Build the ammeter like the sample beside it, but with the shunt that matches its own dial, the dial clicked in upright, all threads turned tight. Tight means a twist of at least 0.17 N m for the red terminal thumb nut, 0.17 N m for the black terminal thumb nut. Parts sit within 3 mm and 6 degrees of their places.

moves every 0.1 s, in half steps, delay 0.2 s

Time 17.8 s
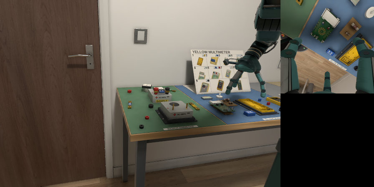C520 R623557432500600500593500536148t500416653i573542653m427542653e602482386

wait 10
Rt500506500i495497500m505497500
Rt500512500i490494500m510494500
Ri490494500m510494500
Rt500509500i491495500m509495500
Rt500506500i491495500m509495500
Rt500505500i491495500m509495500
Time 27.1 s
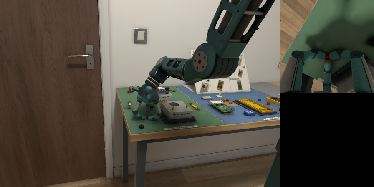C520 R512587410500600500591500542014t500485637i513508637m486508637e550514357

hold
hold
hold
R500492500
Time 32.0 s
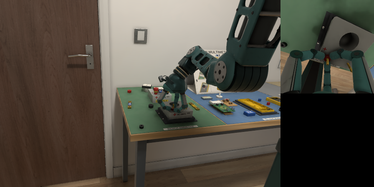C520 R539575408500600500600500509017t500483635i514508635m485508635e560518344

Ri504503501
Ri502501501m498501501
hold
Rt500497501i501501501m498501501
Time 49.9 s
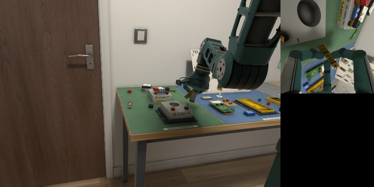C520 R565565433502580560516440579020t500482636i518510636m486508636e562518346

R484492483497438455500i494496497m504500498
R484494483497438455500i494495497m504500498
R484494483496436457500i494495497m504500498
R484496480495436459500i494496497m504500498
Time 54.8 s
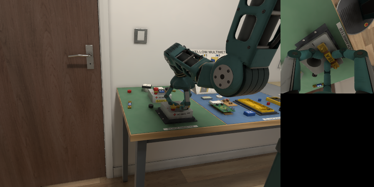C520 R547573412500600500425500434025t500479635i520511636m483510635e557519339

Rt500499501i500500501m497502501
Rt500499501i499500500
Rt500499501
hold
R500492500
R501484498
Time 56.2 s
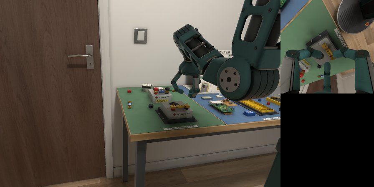C520 R554555408500600508422505438032t500476636i521512636m479512636e559519334

R582438469524514493500
R583444472525514491500
R579454479522510489500
R572464488518506487500
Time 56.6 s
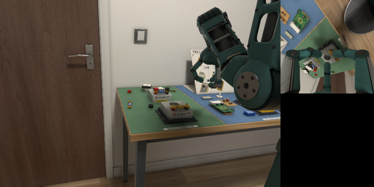C520 R571541402504597525417517447032t500476636i521512636m479512636e562519322

R552478500513500489500
R534490509506496489500
R518496509
hold
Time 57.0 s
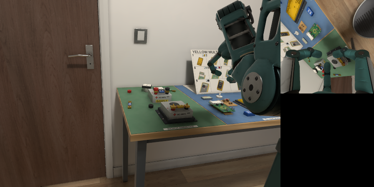C520 R585534401511592536417529452032t500476636i521512636m479512636e560518314

R500500500
hold
hold
hold
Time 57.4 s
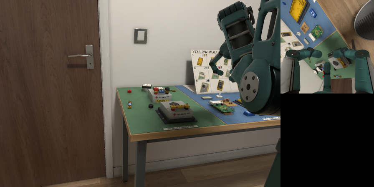C520 R586534402513592536418531451032t500476636i521512636m479512636e560519315

Rt500498502i502501502m498501502
Rt500487510i511506510m489507510
Rt500470516i530517517m470517517
Rt500453514i540523515m460523515
Rt500454507i537521507m463521507
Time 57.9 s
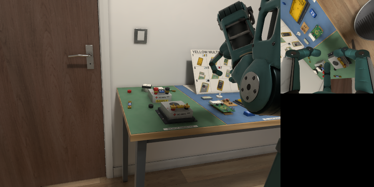C520 R586534402513592536418531451045t500469643i527515642m473515642e560518314

Rt500468500i527515499m473515499
Ri514508498m486508498
hold
hold
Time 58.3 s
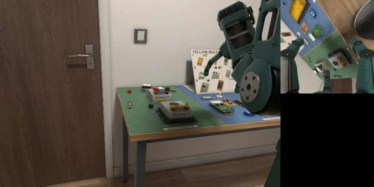C520 R586534402513592537418531451144t500418653i569540653m431540653e560518314

B500500501
B500500505
B500500511
B500500518
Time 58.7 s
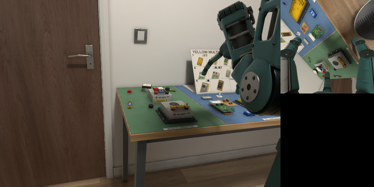C520 R586534402513592537418531451148t500415652i573542652m427542653e560518314

B500500524
B500500530
B500500536
B500500542
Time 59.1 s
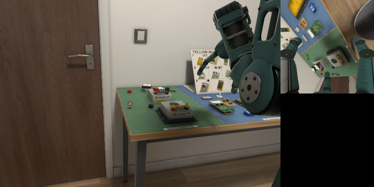C520 R581534403511592537421531447148t500415652i573542652m427542653e560518314

R497500501500498500500 B500500548
B500500553
B500500558
B500500562
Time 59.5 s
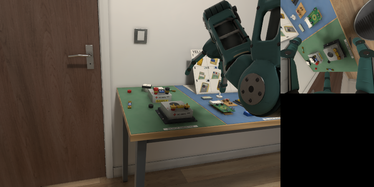C520 R568534404506592538429531436148t500415652i573542652m427542653e559518313

B500500567
B500500570
B500500574
B500500578
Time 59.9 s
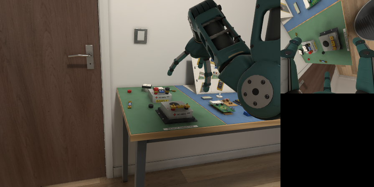C520 R550534403498592539443531424148t500415652i573542652m427542653e558518312

B500500580
B500500583
B500500585
B500500587
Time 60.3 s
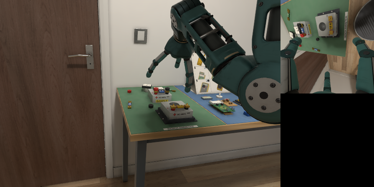C520 R529534397490592537462531413148t500415652i573542652m427542653e558518311

B500500587
B500500587
B500500587
B500500587
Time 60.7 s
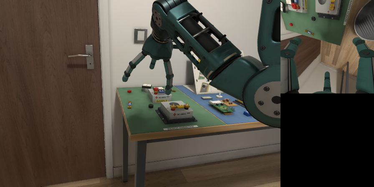C520 R505534383479592533488531406148t500415652i573542652m427542653e557518308

B500500586
B500500584
B500500582
B500500580
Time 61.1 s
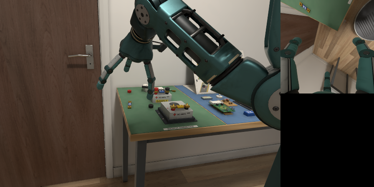C520 R490534368473592527509531405148t500415652i573542652m427542653e558518307

B500500577
B500500573
B500500569
B500500565
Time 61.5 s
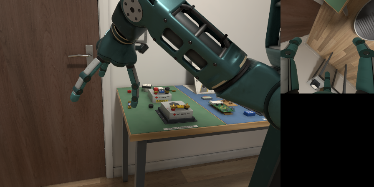C520 R478534346466592519534531411148t500415652i573542652m427542653e559518305

B500500561
B500500556
B500500551
B500500545
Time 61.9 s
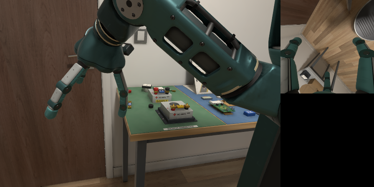C520 R473534332464592514548531418148t500415652i573542652m427542653e559518304

B500500540
B500500534
B500500528
R501500503 B500500521
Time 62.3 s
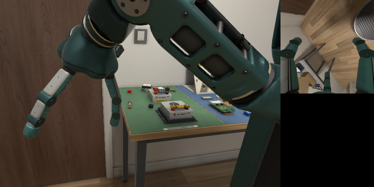C520 R470534318462592508559531425148t500415652i573542652m427542653e560518303

B500500514
B500500508
B501500502
B505500495
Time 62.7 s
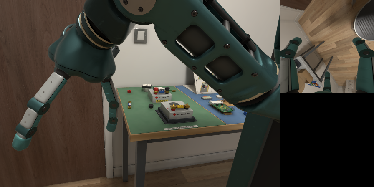C520 R470534314462592507562531428148t500415652i573542652m427542653e561518303

B512500486
B521500477
R494502499500502500500 B528499469
B535499461
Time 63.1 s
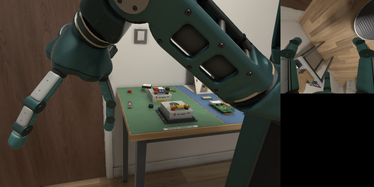C520 R467534316462592508560531426148t500415652i573542652m427542653e556518301

R496502500 B542498455
B548498449
B553497443
B558497438
